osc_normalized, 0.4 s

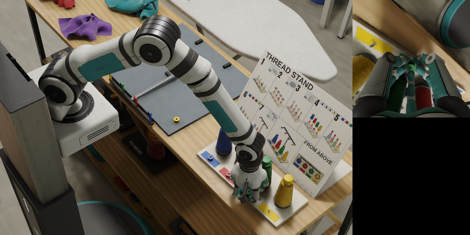R 408 -445 869, 10 1 -99, 27 96 3, 27, tips 0 -22 146, 20 -7 145, 11 17 145, -13 18 146, -21 -7 146. Base. Camera -344 -1069 2259, 41 54 -74, 80 -60 0

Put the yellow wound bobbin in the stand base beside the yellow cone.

[-0.018, 0.033, 0.379, 0.000, 0.000, 0.000, 0.61, 0.000, -0.014, 0.010, 0.013, 0.001, 0.007, 0.007, 0.012, 0.005, -0.008, 0.007, 0.000, -0.005, -0.003, 0.006, 0.000, 0.000, 0.000]
